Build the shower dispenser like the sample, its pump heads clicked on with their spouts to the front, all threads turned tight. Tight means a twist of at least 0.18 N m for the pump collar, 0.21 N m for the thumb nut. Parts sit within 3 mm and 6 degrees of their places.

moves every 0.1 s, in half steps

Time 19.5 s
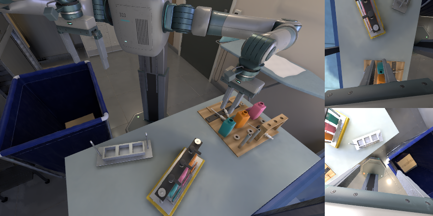C548 R428584381500600500405500531128e347530403 L569618349499600500438500578026e627561411

L605570577501508498500e531566630
L603570578501508498500
L602570582501508498500
L601570584499508497500
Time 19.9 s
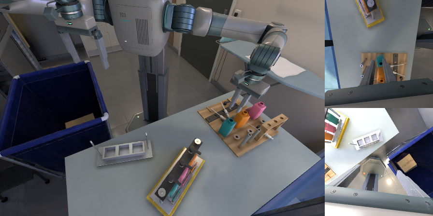C548 R428584381500600500405500531128e347530403 L588631362499600500442500581026e632571432

L600570586499508497500e501544637
L600570587498508499500e492546634
L597570589500508500500e487540630
L597570591500508500500e481532622
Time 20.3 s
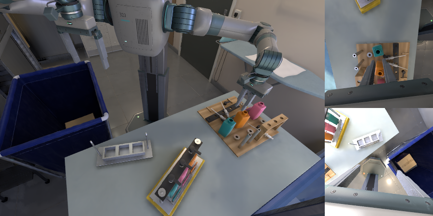C548 R428584381500600500405500531128e347531403 L604643376499600500446500584026e631579454

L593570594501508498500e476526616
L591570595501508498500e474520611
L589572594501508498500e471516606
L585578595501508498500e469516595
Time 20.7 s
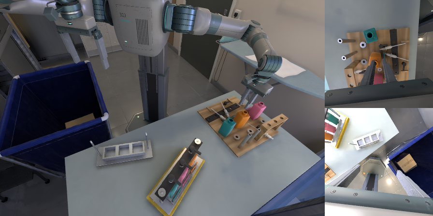C548 R427584381500600500405500531128e347531403 L618654390499600500449500586026e627582473

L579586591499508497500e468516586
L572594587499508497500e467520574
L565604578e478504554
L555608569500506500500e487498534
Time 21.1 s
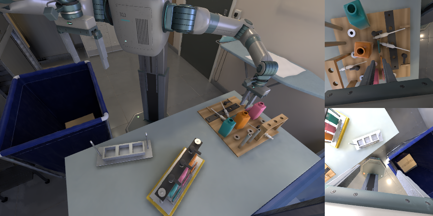C548 R427584381500600500405500531128e347531403 L630670403500600500453500588026e623585486

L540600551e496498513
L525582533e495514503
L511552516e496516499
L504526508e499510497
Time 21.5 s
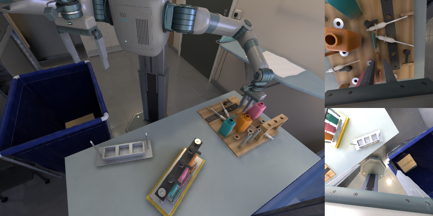C548 R428584381500600500405500531128e347531403 L634683408499600500454500589026e622586487

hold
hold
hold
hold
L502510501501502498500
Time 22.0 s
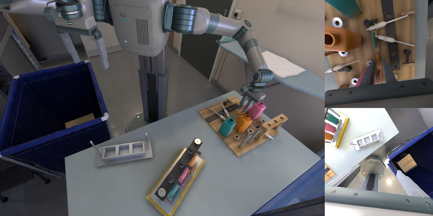C548 R427584381500600500405500531128e347531403 L634683408500600500454500589026e622586487

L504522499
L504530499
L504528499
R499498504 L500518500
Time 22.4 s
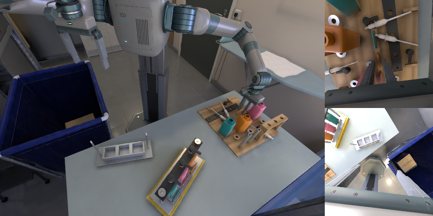C548 R428584381500600500405500531128e347531403 L635688408500600500455500589026e622587485

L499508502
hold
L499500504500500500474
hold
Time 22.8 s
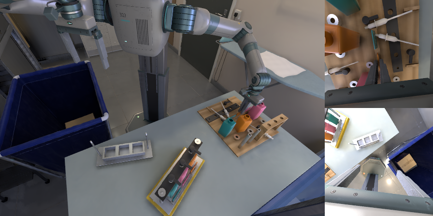C548 R428584381500600500405500531128e347531403 L635689408500600500455500589003e622588485

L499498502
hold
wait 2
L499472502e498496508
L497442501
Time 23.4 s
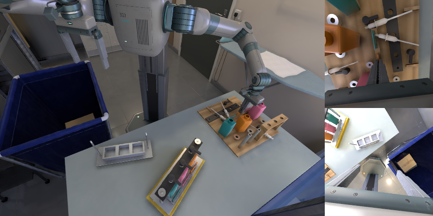C548 R428584381500600500405500531128e347531403 L635688408500600500455500589003e622588485

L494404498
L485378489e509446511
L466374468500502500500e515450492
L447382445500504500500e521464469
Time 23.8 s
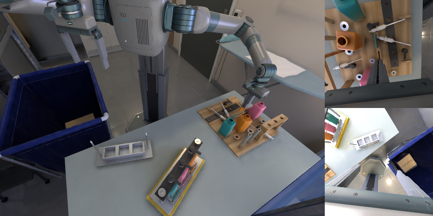C548 R428584381500600500405500531128e347531403 L634674407501600500455500589003e623581487

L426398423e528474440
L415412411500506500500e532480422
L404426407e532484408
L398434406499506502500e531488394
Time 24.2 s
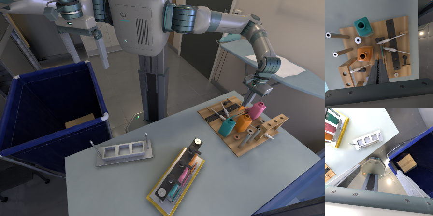C548 R428584381500600500405500531128e347531403 L621657393501600500457500590003e627577477

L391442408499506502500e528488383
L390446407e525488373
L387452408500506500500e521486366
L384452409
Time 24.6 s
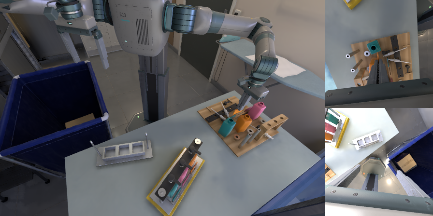C548 R428584381500600500405500531128e347530403 L604649378501600500460500592003e632575458

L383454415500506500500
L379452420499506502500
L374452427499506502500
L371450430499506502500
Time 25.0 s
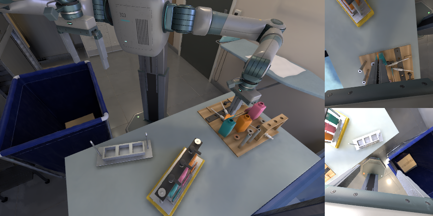C548 R428584381500600500405500531128e347530403 L586642364501600500463500593003e632569435

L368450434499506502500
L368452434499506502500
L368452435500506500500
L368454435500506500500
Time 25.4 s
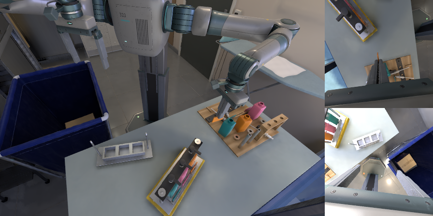C548 R428584381500600500405500531128e347530403 L568635354500600500465500594003e627562410

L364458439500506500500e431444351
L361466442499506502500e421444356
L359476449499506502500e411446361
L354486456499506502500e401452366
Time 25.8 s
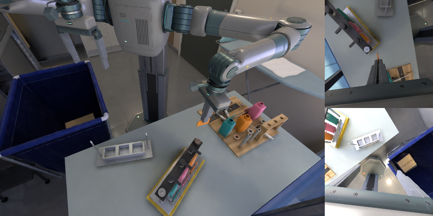C548 R427584381500600500405500531128e347530403 L544629343501600501469500595003e616553387

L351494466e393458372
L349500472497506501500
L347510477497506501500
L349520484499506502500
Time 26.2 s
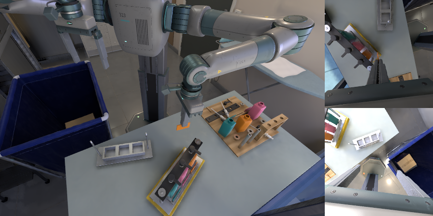C548 R427584381500600500405500531128e347530403 L520629337501600500472500596003e598547368

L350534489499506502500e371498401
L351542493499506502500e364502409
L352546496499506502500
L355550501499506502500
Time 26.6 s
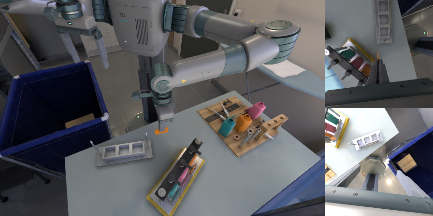C548 R428584381500600500405500531128e347530403 L500634335501600500474500597003e577547352

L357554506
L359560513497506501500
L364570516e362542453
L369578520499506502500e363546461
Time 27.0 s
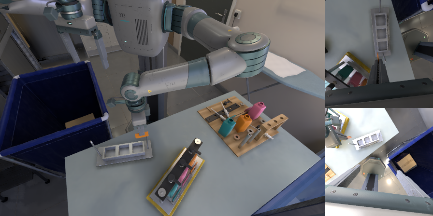C548 R427584381500600500405500531128e347530403 L475644336501600500478500597003e555552343

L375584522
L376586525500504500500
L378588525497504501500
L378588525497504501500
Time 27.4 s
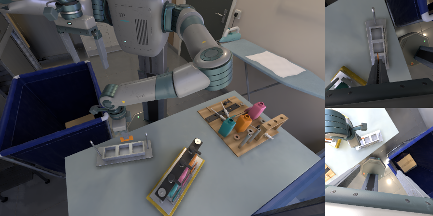C548 R427584381500600500405500531128e347530403 L455658339501600501480500598003e534561339

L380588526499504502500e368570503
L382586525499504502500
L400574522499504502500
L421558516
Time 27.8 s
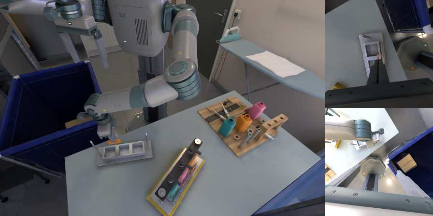C548 R427584381500600500405500531128e347530403 L436672343501600501482499598003e514571340

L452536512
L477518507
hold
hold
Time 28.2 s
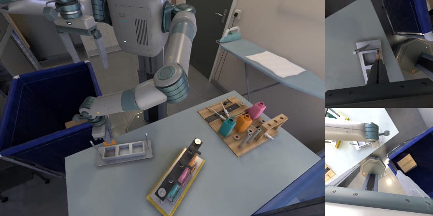C548 R427584381500600500405500531128e347530403 L430677344500600500483500599003e508575341

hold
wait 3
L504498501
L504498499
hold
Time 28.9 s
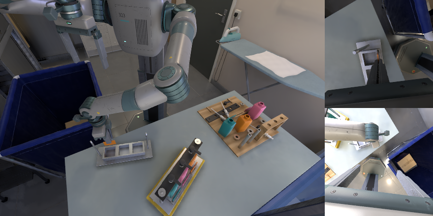C548 R427584381500600500405500531128e347530403 L430677344500600500483500599003e508575341

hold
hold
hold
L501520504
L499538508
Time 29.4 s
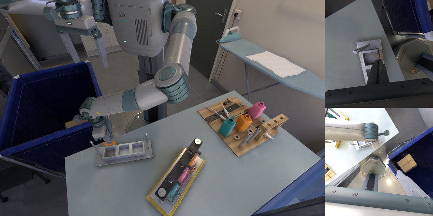C548 R427584381500600500405500531128e347530403 L430678344500600500483500598003e508576341

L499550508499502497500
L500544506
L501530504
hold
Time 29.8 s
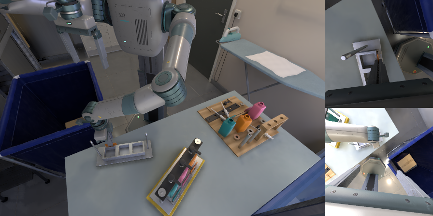C548 R427584381500600500405500531128e347530403 L430685345501600500483500599003e506581342

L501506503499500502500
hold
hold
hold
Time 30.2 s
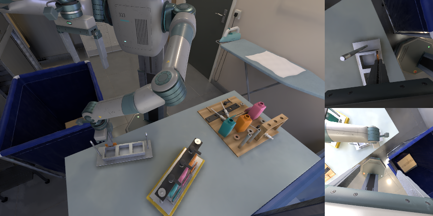C548 R427584381500600500405500531128e347530403 L430685345501600500484501599003e506581342

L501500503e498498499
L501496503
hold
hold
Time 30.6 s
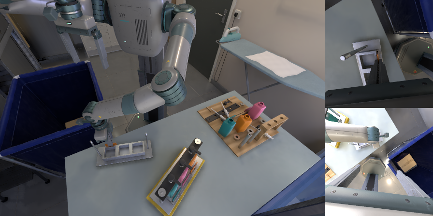C548 R427584381500600500405500531128e347530403 L430685345501600500484500599003e506580342

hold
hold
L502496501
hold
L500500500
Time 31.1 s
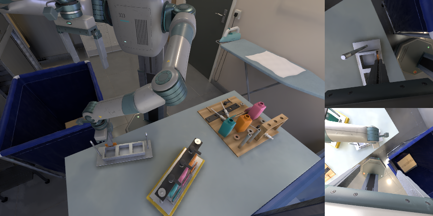C548 R427584381500600500405500531128e347530403 L430684345501600500483500599003e507580342

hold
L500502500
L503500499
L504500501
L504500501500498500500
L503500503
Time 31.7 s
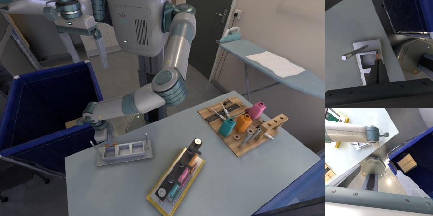C548 R427584381500600500405500531128e347530403 L430685344501600500483500599003e507580342

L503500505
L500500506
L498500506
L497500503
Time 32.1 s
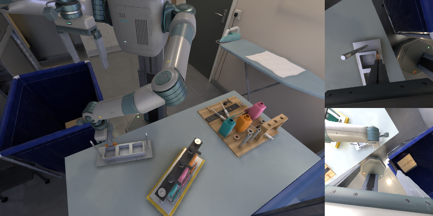C548 R427584381500600500405500531128e347530403 L430685345501600500483500598003e506580342

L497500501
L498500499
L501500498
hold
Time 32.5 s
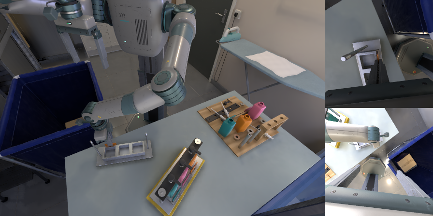C548 R427584381500600500405500531128e347530403 L430685345501600500483500598003e506580342

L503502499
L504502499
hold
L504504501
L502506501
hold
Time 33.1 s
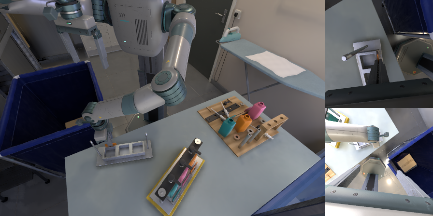C548 R427584381500600500405500531128e347530403 L430685345501600500483500598003e506580342

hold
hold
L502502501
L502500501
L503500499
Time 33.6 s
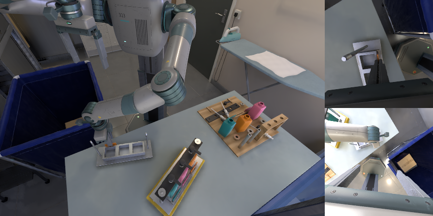C548 R427584381500600500405500531128e347530403 L430685345501600500483500598003e506580342

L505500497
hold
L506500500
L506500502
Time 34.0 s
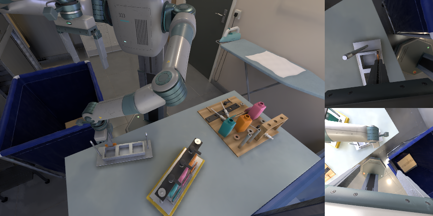C548 R427584381500600500405500531128e347530403 L430685344501600500483500598003e507580342

L505500504500500500500
hold
L503500505
L502500507
L500500506
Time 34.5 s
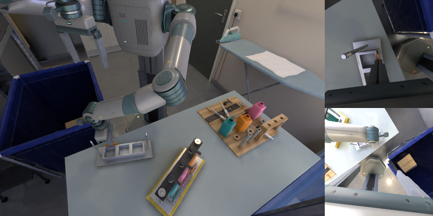C548 R427584381500600500405500531128e347530403 L431685345501600500483500598003e507580342

L498500506
L496500505
hold
L495500503
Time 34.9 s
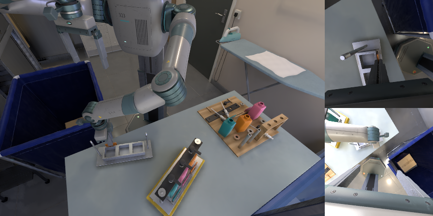C548 R427584381500600500405500531128e347530403 L430685345501600500483500598003e506580342

L496500501
hold
L496500499
L499500497
